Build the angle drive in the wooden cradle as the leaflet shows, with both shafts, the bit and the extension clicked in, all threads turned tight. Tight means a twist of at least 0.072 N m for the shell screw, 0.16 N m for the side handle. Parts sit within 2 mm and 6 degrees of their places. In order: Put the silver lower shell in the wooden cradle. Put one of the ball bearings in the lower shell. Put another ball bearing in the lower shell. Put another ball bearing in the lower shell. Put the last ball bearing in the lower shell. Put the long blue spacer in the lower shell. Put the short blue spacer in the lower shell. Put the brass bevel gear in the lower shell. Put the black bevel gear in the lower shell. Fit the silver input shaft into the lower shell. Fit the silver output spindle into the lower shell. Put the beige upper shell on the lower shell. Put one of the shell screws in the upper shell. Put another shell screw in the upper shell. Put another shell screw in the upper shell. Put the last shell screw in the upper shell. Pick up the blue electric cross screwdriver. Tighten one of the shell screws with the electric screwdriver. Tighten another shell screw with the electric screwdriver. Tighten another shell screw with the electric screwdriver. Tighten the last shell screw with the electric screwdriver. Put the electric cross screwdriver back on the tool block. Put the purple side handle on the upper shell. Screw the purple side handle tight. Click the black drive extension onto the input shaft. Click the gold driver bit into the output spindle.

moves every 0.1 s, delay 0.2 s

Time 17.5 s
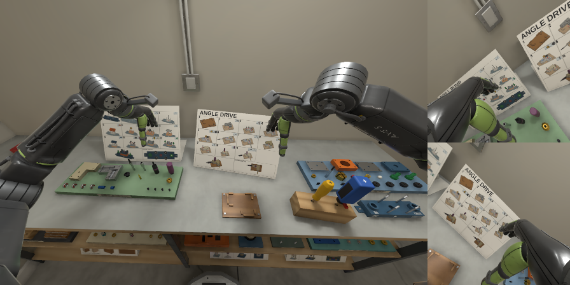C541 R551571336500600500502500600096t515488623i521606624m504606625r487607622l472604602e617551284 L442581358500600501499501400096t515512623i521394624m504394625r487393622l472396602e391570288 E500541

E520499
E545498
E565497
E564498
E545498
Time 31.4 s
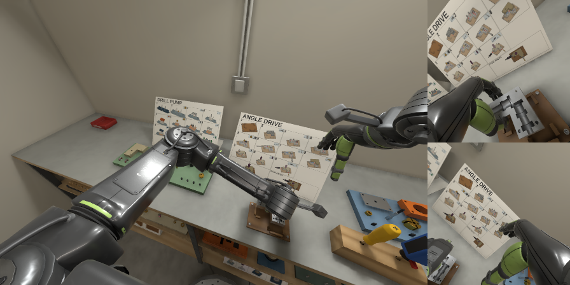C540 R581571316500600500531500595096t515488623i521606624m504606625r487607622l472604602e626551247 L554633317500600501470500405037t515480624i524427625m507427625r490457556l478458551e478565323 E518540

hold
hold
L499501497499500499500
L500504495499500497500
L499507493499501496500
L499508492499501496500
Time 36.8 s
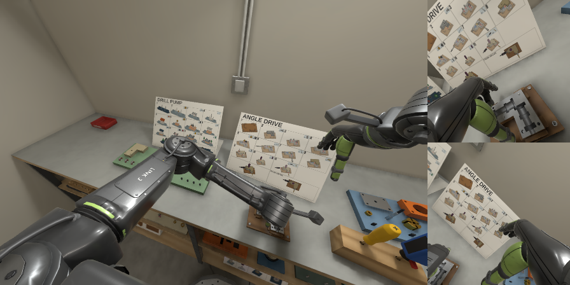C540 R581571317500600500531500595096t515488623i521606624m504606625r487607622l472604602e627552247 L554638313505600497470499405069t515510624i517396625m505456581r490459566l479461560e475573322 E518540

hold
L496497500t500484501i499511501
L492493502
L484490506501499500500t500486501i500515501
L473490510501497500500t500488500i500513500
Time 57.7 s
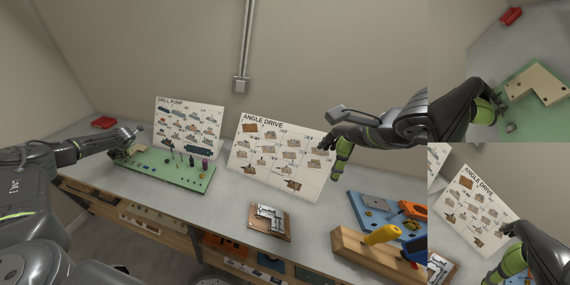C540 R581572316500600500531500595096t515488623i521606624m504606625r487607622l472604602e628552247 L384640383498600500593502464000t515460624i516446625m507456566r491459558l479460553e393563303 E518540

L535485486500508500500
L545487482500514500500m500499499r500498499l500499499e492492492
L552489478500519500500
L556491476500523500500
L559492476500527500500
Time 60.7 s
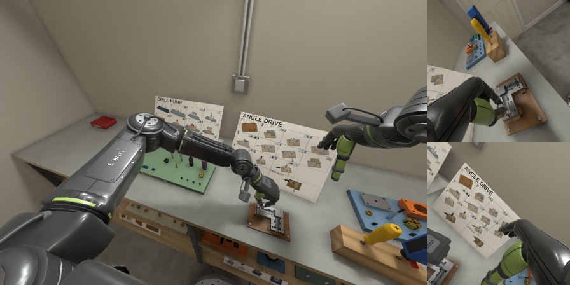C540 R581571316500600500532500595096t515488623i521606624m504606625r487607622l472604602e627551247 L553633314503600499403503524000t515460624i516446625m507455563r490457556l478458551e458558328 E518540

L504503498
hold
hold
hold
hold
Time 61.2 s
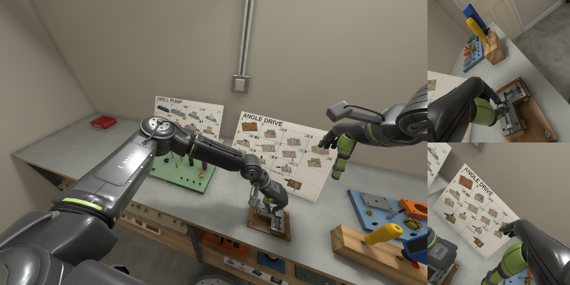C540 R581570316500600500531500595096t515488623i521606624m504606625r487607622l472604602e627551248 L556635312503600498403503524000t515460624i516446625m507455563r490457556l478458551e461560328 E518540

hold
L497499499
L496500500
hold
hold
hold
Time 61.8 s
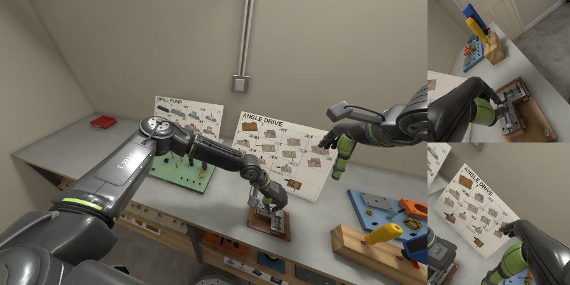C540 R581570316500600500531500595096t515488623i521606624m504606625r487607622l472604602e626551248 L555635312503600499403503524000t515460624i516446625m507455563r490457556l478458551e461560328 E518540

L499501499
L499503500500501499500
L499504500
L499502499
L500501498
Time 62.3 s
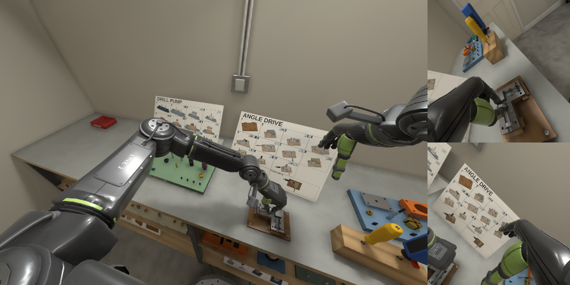C540 R581570316500600500531500595096t515488623i521606624m504606625r487607622l472604602e626551248 L555637313503600498403504525000t515460624i516446625m507455563r490457556l478458551e461561328 E518540

hold
L499501499
hold
L498501500
L498501500t502495498i501505498
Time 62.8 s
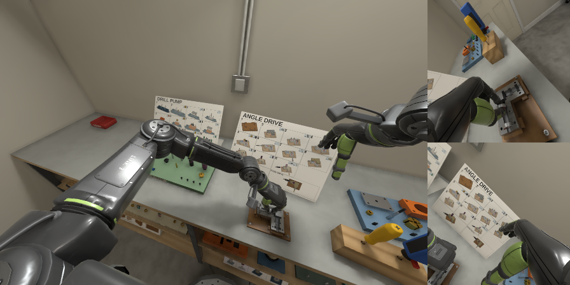C540 R581570316500600500531500595096t515488623i521606624m504606625r487607622l472604602e626551248 L555638312503600498403504525000t515460624i516446625m507455563r490457556l478458551e461562328 E518540

L499501499t500498500i500502500
L499500499t500501500i500499500
Lt500503500i500497500
Lt500504500i500496500
hold
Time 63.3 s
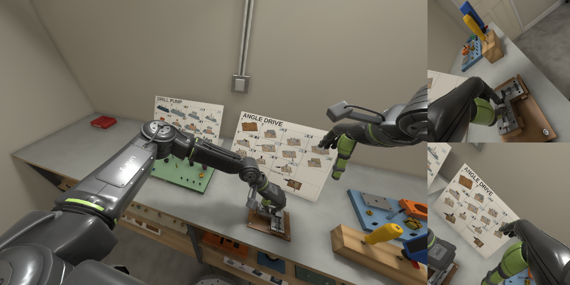C540 R581570316500600500531500595096t515488623i521606624m504606625r487607622l472604602e626551247 L555639313503600498403504525000t515461624i516445625m507455563r490457556l478458551e461563327 E518540

Lt500502500
Lt500502500m500500502r500501502l500501501
Lt500502500i499498500m500500504r500503503l501502505
Lt500502500m500501504r500502506l500501504
Lt500502500m499501507r500501504l501502504
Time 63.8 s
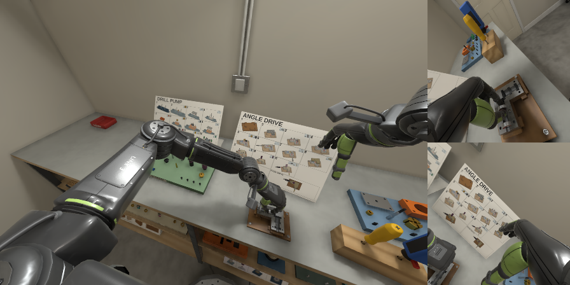C540 R581570316500600500531500595096t515488623i521606624m504606625r487607622l472604602e626551248 L555639313503600498403504525002t515465624i516441625m507455564r490458557l478459551e461563327 E518540

Li500499500m499500504l500501504
Lm500499504r500500502l501501504
Lm500500502r500500502l500500503
Lm500500502r500500502
L499498499m500500502r500500502
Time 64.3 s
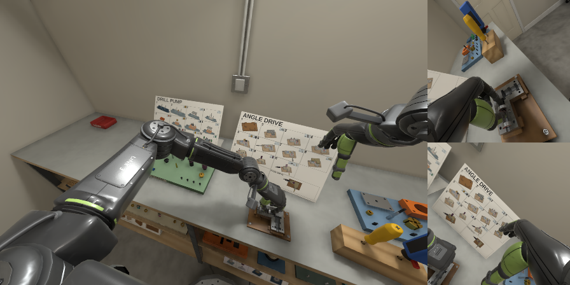C540 R581570316500600500531500595096t515488623i521606624m504606625r487607622l472604602e626551248 L555639313503600498403504525005t515468624i516439625m506456572r490460563l478461559e461563327 E518540

L499493499m500500502r500500502
L497488500t500503500i499498500r500500502
L491483502500499500500
L483482505500497500500
L469486511500492500500i500499500e472483503
L456493517499486500500e459483501
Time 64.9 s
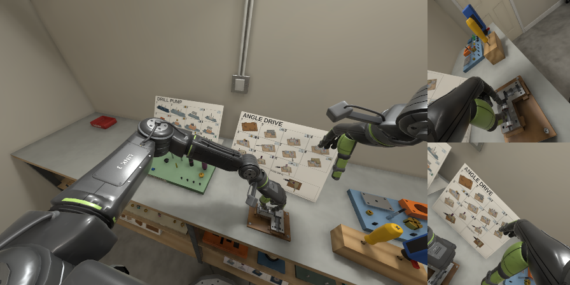C540 R581570316500600500531500595096t515488623i521606624m504606625r487607622l472604602e626551247 L554635313503600498403504525008t514470624i515437625m506456574r490460566l478461560e459560328 E518540

L447497521498480500500
L443498522497475501500
L442498522497472501500
L442499521497469500500
L441499522497467500500
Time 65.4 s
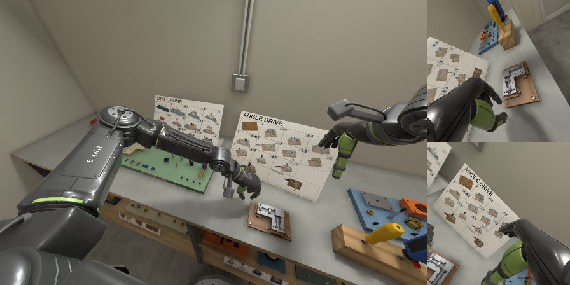C540 R581569316500600500531500595096t515488623i521606624m504606625r487607622l472604602e627551248 L529630324504600497400504491009t514470624i515437625m506456574r490460566l478461560e430552326 E518540

L443499522497466500500
L444499521498464499500
L446499520498464499500
L448499520498465499500e467503474
L448499520498465498500
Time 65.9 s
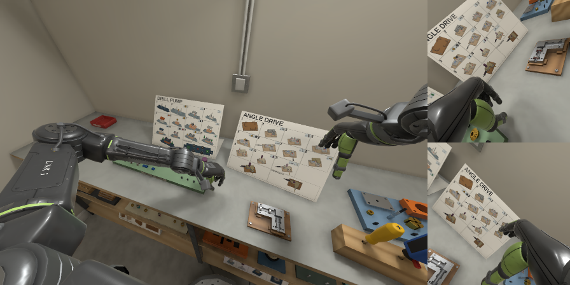C540 R581569316500600500531500595096t515488623i521606624m504606625r487607622l472604602e627551248 L502630335508600495421503439009t514470624i515437625m506456574r490460566l478461560e406558315 E518540

L449499519498465498500
L449500518498465498500
L450498518499465497500
L450498518500465497500
L449499518500465498500
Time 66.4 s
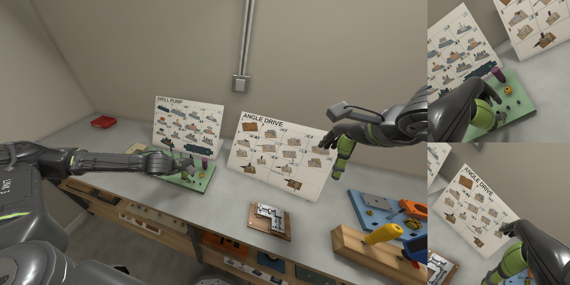C540 R581570317500600500531500595096t515488623i521606624m504606625r487607622l472604602e627551248 L474630346515599498475502403009t514470624i515437625m506456574r490460566l478461560e390561301 E518540

L449499519500464498500
L447499519500464498500
L445498520501465497500e495496493
L445498520501467498500e496494495
L444498521501467498500
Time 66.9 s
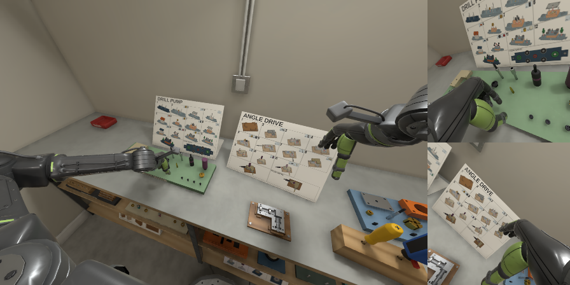C540 R581570317500600500531500595096t515488623i521606624m504606625r487607622l472604602e627551248 L447630357518598509540501408009t514470624i515437625m506456574r490460566l478461560e384560292 E518540

L445499520501470499500
L444500521502472499500
L446501520502476499500
L448503519502480499500
L456505516501487500500
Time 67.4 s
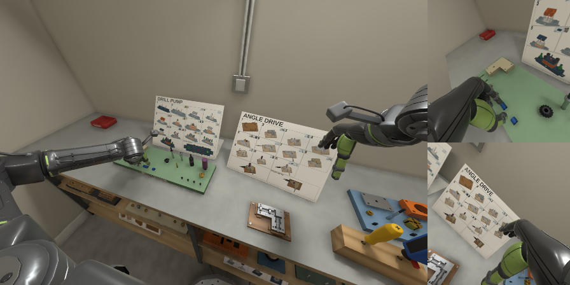C540 R581570317500600500531500595096t515488623i521606624m504606625r487607622l472604602e627551248 L416630370514597520583500445009t514470624i515437625m506456574r490460566l478461560e383559291 E518540

L465507513501494501500
L478508509501498501500
L488508504
L496504500
hold
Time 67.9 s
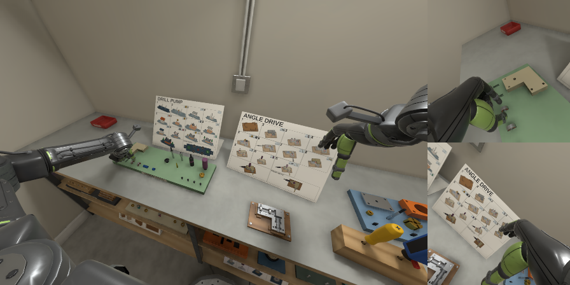C540 R581570317500600500531500595096t515488623i521606624m504606625r487607622l472604602e628551247 L394635379510596524593499464009t514470624i515437625m506456574r490460566l478461560e384561292 E518540

hold
L500499499
L500499499
hold
hold
L502498498
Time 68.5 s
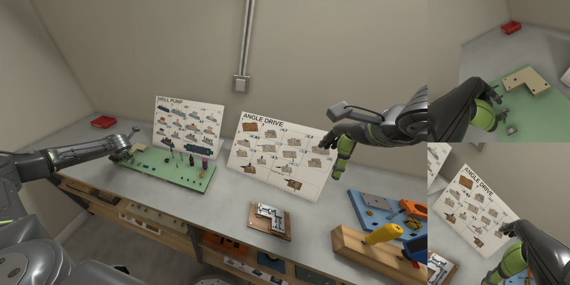C540 R581570317500600500531500595096t515488623i521606624m504606625r487607622l472604602e627551247 L394636379510596525593500464009t514470624i515437625m506456574r490460566l478461560e384561292 E518540

hold
L502498499
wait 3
L501503499499500501500
L501507499
L501509499500500501500
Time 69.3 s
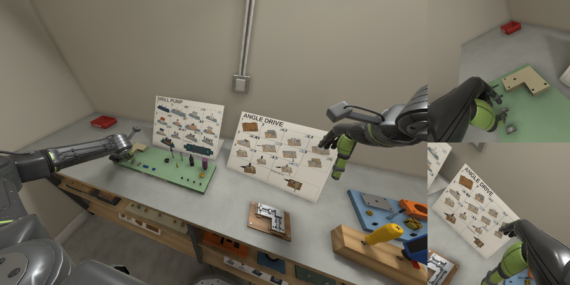C540 R581570317500600500531500595096t515488623i521606624m504606625r487607622l472604602e627551248 L394636379510596525593500464009t514470624i515437625m506456574r490460566l478461560e384561292 E518540

L501508499
L501504499
hold
hold
Lt500496500i500504500
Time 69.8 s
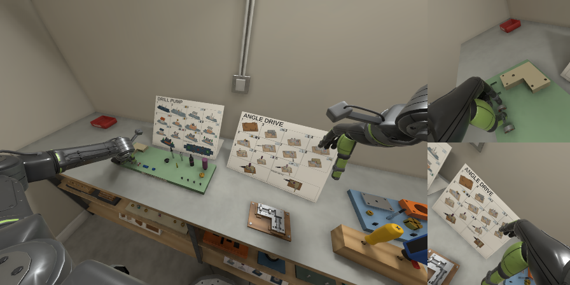C540 R581570317500600500531500595096t515488623i521606624m504606625r487607622l472604602e627551248 L394640379508597524593501464009t515470624i515437625m506456574r490460566l478461560e385562294 E518540

hold
Lt500496500i500504500
Lt500496500i500504500
Lt500496500i500504500
Lt500496500i500505500
Lt500496500i500505500
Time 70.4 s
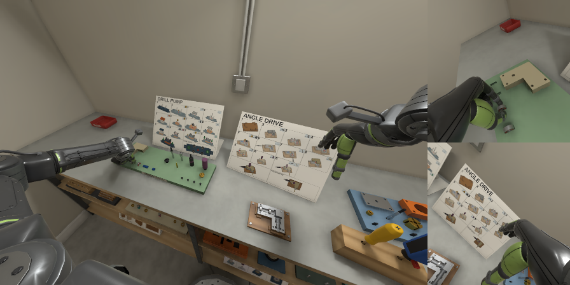C540 R581570317500600500531500595096t515488623i521606624m504606625r487607622l472604602e627551248 L394640379509597524593501464002t515466624i516442625m506456574r490460566l478461560e385562294 E518540

Lt500499500i500502500
Lt501495498i501505497m500500499r500500499l501500499
Lt501492497i502509496m500500497r500500497l501500497
hold
Lt500492498m500500497r500500497l501500497
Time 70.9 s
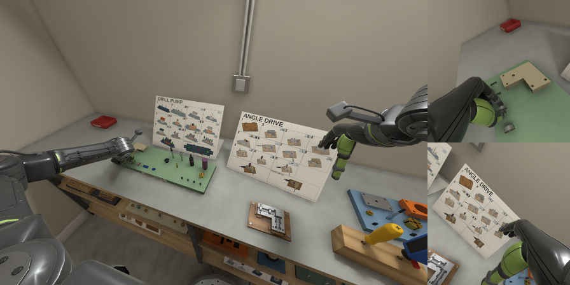C540 R581570317500600500531500595096t515488623i521606624m504606625r487607622l472604602e627551248 L394640379508597524593501464000t515464625i516445626m506456574r490460566l479461559e385562294 E518540

Lt500495499i500505499m500500497r500500497
Lt500497499i500503499m500500497r500500497l500499498
Li500504499m500500497r500499498
L500496498
L501491498
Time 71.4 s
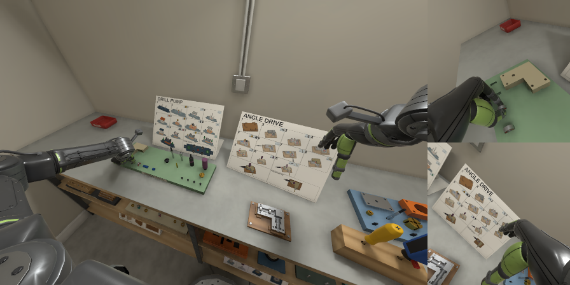C540 R581570317500600500531500595096t515488623i521606624m504606625r487607622l472604602e627551248 L394640379509597524593501464000t515463624i516445625m506456569r490460560l479460555e385562294 E518540

L505485497
L511481494
L523483489500502500500e498492499
L536488483500505500500e500496500
L547493479500508500500e501499502
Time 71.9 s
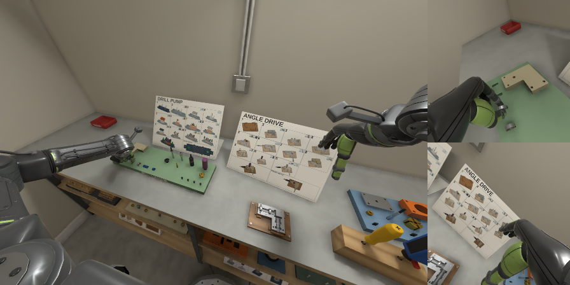C540 R581570317500600500531500595096t515488623i521606624m504606625r487607622l472604602e627551247 L396635378508597524593501464000t515463624i516446625m506456567r491459560l479460554e384561292 E518540

L553497475500510500500
L556497475500512500500t501495499i501505499
L556498474499513500500t500494498i501506498l500499499
L557498474500515500500t500493498i501507497m500500499r499499499
L556498475500516500500t501492498i501507497m500500498r499499498l500499498
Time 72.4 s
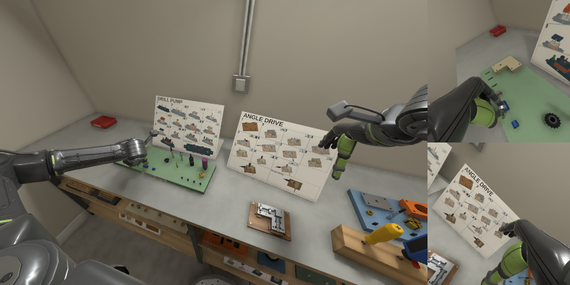C540 R581570317500600500531500595096t515488623i521606624m504606625r487607622l472604602e627551248 L420631367512597523587501450000t515463624i516445626m506456567r491459560l479460554e384560293 E518540

L557498474500517500500m500500497r500499498e514503518
L556498474500517499500r500499498l500499498e517502520
L555498475500517499500m500499498r500499498
L555498475499518500500
L556498475499518500500
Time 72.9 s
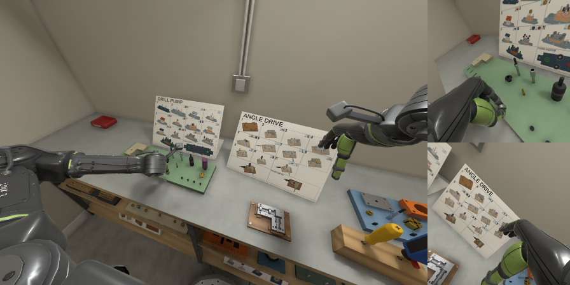C540 R581570317500600500531500595096t515488623i521606624m504606625r487607622l472604602e627551248 L451631353518597519569501427000t515461624i517447625m506456564r490458558l478459552e390562301 E518540

L556498475500518499500e531508525
L555498474500519499500e534504525
L556497474500519500500
L556497475500518500500
L556498475500518499500e545508520
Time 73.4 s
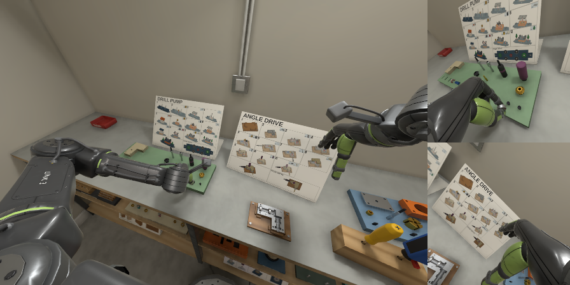C540 R581570317500600500531500595096t515488623i521606624m504606625r487607622l472604602e627551248 L481630339523597511541501409000t515461624i517447625m506455563r490457556l478458551e405566314 E518540

L556498475500517499500e548507518
L555498475500517500500e550506515
L555498474500516500500e550506512
L555498475500515499500e550505508
L555499474499514499500e550504505
